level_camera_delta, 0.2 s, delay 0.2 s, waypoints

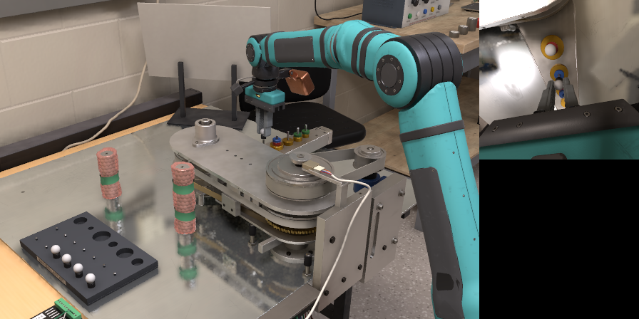R 65 610 1404, 0 100 0, -64 0 77, 17. Base. Camera 730, 0 45 90, 100 0 0

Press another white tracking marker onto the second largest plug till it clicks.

R500501500500501500483 B500499500
